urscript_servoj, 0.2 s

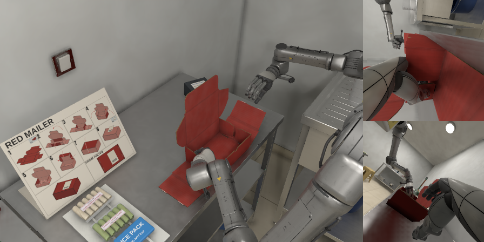R joints 24 51 -23 71 138 -80 -98, 562 -301 119, 8 69 -72, -1 72 70, 84, tips 10 1 134, 25 101 136, 7 101 135, -11 102 131. L joints 11 32 -36 107 56 -33 -83, 588 105 35, 73 -21 -65, 15 98 -14, 0, tips 17 -40 134, 24 -54 135, 7 -57 135, -11 -57 132. Torso joints 901. Base. Camera 68 854 1001, 48 -60 -64, -78 -62 1
servoj([0.4241, 0.8929, -0.4018, 1.2435, 2.4140, -1.3964, -1.7191]) # right
rq_move(48) # right
set_thumb([0.010, 0.001, 0.134]) # right
set_index([0.025, 0.101, 0.136]) # right
set_middle([0.007, 0.101, 0.135]) # right
set_ring([-0.011, 0.102, 0.131]) # right
servoj([0.1833, 0.5602, -0.6357, 1.8610, 0.9792, -0.5762, -1.4447]) # left
rq_move(255) # left
set_thumb([0.017, -0.040, 0.134]) # left
set_index([0.024, -0.054, 0.135]) # left
set_middle([0.007, -0.057, 0.135]) # left
set_ring([-0.011, -0.057, 0.132]) # left
set_torso([0.901])
set_base([0.000, 0.000, 0.0000])

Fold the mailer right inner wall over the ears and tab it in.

servoj([0.4325, 0.8702, -0.4020, 1.1841, 2.3983, -1.4277, -1.7492]) # right
rq_move(47) # right
set_thumb([0.010, 0.000, 0.134]) # right
set_index([0.025, 0.102, 0.136]) # right
set_middle([0.007, 0.100, 0.135]) # right
set_ring([-0.011, 0.100, 0.131]) # right
servoj([0.1837, 0.5583, -0.6398, 1.8496, 0.9860, -0.5609, -1.4622]) # left
set_thumb([0.015, -0.053, 0.129]) # left
set_index([0.023, -0.047, 0.131]) # left
set_middle([0.007, -0.055, 0.134]) # left
set_ring([-0.011, -0.052, 0.129]) # left
set_base([0.000, 0.000, 0.0001])
